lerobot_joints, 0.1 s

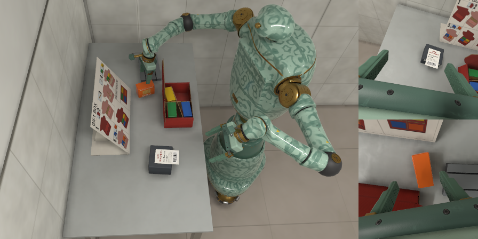R joints 64 43 -58 87 98 -111 -113, 545 -282 1009, 16 1 -99, 9 -100 0, 78. L joints 31 87 -11 135 92 -73 -123, 444 326 1219, 74 -19 -65, -25 -97 0, 109. Torso joints 412. Base. Camera 832 878 2352, -23 -52 -83, -94 33 5
{"right_j1.pos": 63.6, "right_j2.pos": 42.5, "right_j3.pos": -57.8, "right_j4.pos": 87.5, "right_j5.pos": 98.4, "right_j6.pos": -111.0, "right_j7.pos": -112.8, "right_grip.pos": 71, "left_j1.pos": 31.2, "left_j2.pos": 86.6, "left_j3.pos": -11.4, "left_j4.pos": 135.5, "left_j5.pos": 91.5, "left_j6.pos": -72.8, "left_j7.pos": -122.9, "left_grip.pos": 99, "t1.pos": 412.1, "forward.pos": 0.0, "left.pos": 0.0, "turn_left.pos": 0.0}

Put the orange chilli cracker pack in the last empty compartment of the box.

{"right_j1.pos": 63.0, "right_j2.pos": 41.9, "right_j3.pos": -57.9, "right_j4.pos": 85.9, "right_j5.pos": 97.3, "right_j6.pos": -110.2, "right_j7.pos": -113.5, "right_grip.pos": 71, "left_j1.pos": 31.3, "left_j2.pos": 86.4, "left_j3.pos": -11.5, "left_j4.pos": 135.4, "left_j5.pos": 91.5, "left_j6.pos": -73.1, "left_j7.pos": -122.9, "left_grip.pos": 99, "t1.pos": 412.1, "forward.pos": 0.0, "left.pos": -0.2, "turn_left.pos": 0.0}
